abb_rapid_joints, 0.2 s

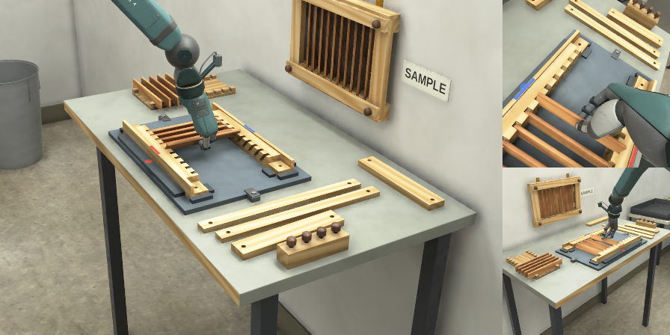R joints 18 56 84 30 81, 653 -152 44, 23 55 -80, -2 -82 -57, 3, tips 16 37 124, 21 55 125, 5 55 125. Torso joints 748. Base. Camera -55 -1528 763, 46 76 -46, 86 -51 1
MoveAbsJ [17.7,55.7,83.9,30.2,81.1], vmax, fine, tool0;
g_MoveTo 2.7;
Set_thumb [16.3,37.3,124.0];
Set_index [20.9,54.8,125.0];
Set_middle [4.6,55.1,125.0];
Set_torso [748.5];
Set_base [0.0,0.0,0.0];

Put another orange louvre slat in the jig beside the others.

MoveAbsJ [16.8,57.0,83.5,29.8,82.0], vmax, fine, tool0;
g_MoveTo 0.6;
Set_thumb [16.0,46.8,120.9];
Set_index [20.8,48.7,123.3];
Set_middle [4.7,51.5,123.4];
Set_base [-0.2,0.0,0.0];
